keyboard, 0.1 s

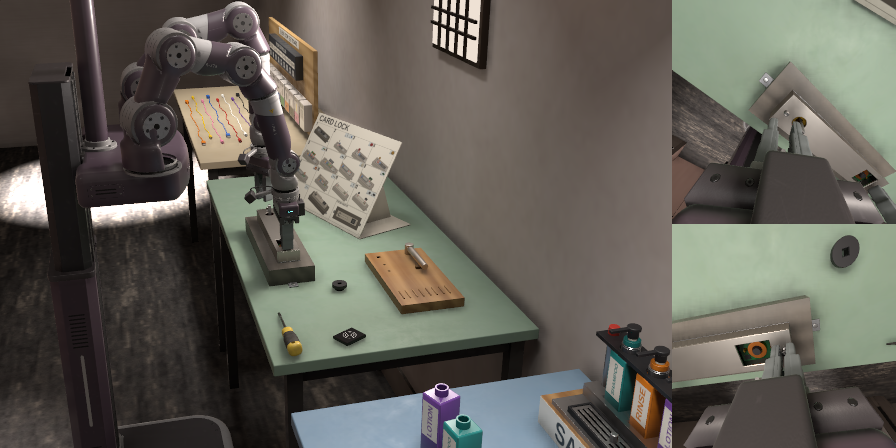R -128 844 1955, 0 100 4, 25 4 -97, 8. L -207 813 2227, -1 100 0, 73 0 -68, 19. Base. Camera 938, 0 38 93, 100 0 0

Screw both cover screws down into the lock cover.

R> f1 x8
